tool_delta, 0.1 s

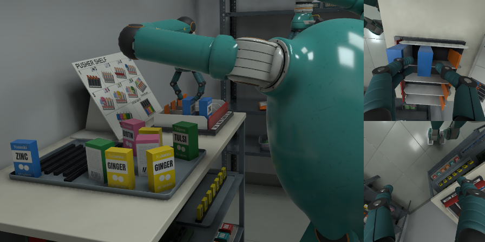R 411 153 1334, 0 100 1, -86 1 -51, 126, tips 0 -75 146, 12 74 147, -12 74 147. L 13 271 1307, 2 100 0, -95 2 32, 44, tips 0 31 146, 12 -30 147, -12 -30 147. Base. Camera 400, -1 27 96, 100 4 0

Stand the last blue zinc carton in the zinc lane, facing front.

R500500500 L506503477500500502506t500503500i500497500m500497500
